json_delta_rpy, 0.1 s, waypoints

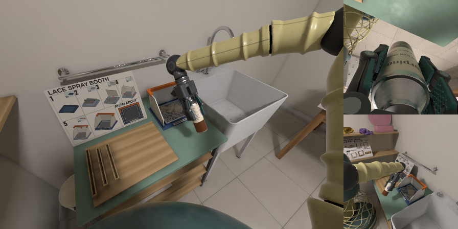R 587 -71 188, -47 -43 -77, 67 -74 0, 50. Base. Camera 133 5 600, 73 5 -68, 7 -100 0

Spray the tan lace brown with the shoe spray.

{"arm": {"position": {"x": -14.2, "y": -11.1, "z": 5.0}, "rotation": {"roll": -2.6, "pitch": 2.4, "yaw": 1.9}, "grip": 0.36}, "base": {"forward": 0.2, "left": 0.0, "turn_left": 0.0}}
